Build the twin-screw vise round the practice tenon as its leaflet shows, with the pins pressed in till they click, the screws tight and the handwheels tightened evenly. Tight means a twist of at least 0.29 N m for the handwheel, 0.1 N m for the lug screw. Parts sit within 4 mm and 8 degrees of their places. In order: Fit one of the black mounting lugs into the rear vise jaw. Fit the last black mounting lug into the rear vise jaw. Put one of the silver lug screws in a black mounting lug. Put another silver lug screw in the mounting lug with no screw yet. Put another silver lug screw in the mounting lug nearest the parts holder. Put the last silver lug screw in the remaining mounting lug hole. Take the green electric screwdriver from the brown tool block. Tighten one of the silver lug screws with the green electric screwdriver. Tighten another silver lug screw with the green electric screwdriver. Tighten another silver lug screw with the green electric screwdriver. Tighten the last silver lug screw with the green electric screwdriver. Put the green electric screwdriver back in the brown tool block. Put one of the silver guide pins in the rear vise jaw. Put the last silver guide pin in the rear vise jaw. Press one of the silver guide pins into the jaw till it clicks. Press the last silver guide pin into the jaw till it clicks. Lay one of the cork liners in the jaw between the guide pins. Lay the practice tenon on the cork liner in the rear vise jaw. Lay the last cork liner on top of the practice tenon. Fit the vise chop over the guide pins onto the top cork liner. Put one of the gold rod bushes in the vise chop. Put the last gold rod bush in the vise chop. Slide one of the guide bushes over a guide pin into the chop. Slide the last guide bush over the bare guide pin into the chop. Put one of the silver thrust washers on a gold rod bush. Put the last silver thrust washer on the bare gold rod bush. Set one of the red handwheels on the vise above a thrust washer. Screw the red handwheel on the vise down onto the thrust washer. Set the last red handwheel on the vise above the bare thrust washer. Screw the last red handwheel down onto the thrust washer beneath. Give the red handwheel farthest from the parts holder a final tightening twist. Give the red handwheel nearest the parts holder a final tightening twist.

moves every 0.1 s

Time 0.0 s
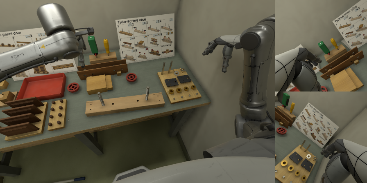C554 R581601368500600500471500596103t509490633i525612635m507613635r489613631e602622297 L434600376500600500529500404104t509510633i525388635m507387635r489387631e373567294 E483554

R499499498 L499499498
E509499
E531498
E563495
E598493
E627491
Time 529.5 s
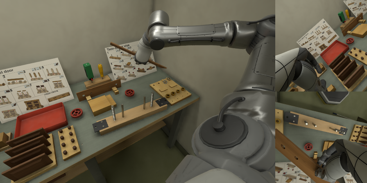C540 R498580418476542587474584452001t517541635i525560635m506558635r488546560e593533350 L366590290500600500536500407008t517467623i518432623m506453580r489457571e352551180 E459540

R481517498514489491500t500515495
R476520495514489492500t500515495
R473521494514489492500t500514495m500491495
R468522490515489493500t499514495
R463523487515489495500t499514495
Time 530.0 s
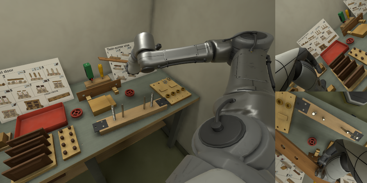C540 R484590416463524590494596472001t517541635i525560635m507557635r488546560e586545357 L366590290500600500536500407008t517467623i518432623m506453580r489457571e352551180 E459540

R460522481514489497500t499514495
R459521478514488498500t499515495
R462517476513489499500t499515495i500494498
R465515476511490500500t499515495
R470512478508491501500t499515495
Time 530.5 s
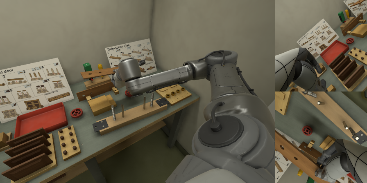C540 R464599405447507585500600492001t517541635i526559635m507558635r488546560e574563364 L366590290500600500536500407008t517467623i518432623m506453580r489457571e352551180 E459540

R475510481507492501500t499515495i499495498
R481507485506494500500t500515495
R486506489504495500500t500515495
R493503494t500515495
R498500497501499500500t500515495
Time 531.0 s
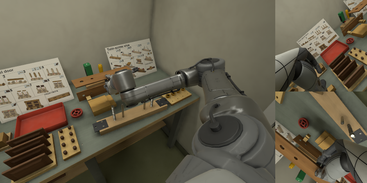C540 R456603399440501580500600499001t517541635i526559635m507558635r488546560e568572365 L366590290500600500536500407008t517467623i518432623m506453580r489457571e352551180 E459540

Rt500515495
Rt500515495
Rt500515495 B499500499
Rt500515495 B491503490
Rt500515495 B477509474
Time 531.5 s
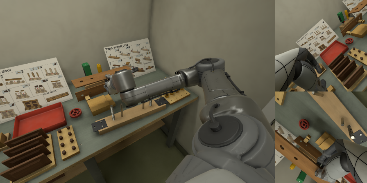C541 R456603399440501580501600499001t517541635i526559635m507558635r488546560e567571365 L366591290501600500536499407008t517467623i518432623m506453580r489457571e353551178 E459540

R503498497t500515495 B464516459
R504495494501500501500t500515495 B456519451
Rt500515495 B457518452
Rt500515495 B465514461
Rt500515495 B481508477
